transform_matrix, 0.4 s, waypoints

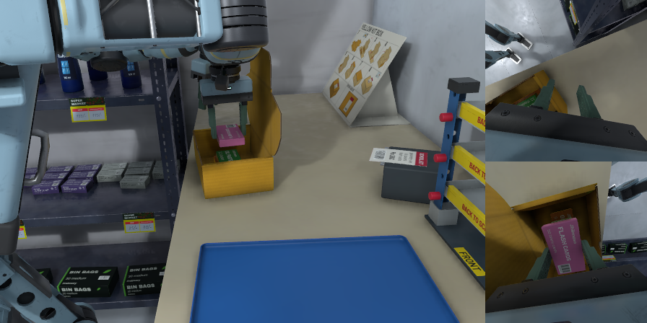R 478 63 120, 0 0 -100, -96 27 0, 57. L 510 261 138, -10 13 -99, 85 52 -2, 44. Base. Camera 106 -812 454, 39 83 -40, 90 -44 -5
right matrix: -0.265 -0.964 -0.005 0.478 -0.964 0.265 -0.004 0.063 0.005 0.003 -1.000 0.120; gripper: 0.057
left matrix: -0.514 0.852 -0.103 0.510 0.842 0.524 0.133 0.261 0.167 -0.019 -0.986 0.138; gripper: 0.044
base: 0.000 0.000 0.000

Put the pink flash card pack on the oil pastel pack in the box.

right matrix: -0.265 -0.964 -0.002 0.487 -0.964 0.265 -0.003 0.084 0.004 0.001 -1.000 0.120; gripper: 0.054
left matrix: -0.514 0.852 -0.102 0.510 0.842 0.524 0.132 0.261 0.166 -0.018 -0.986 0.138
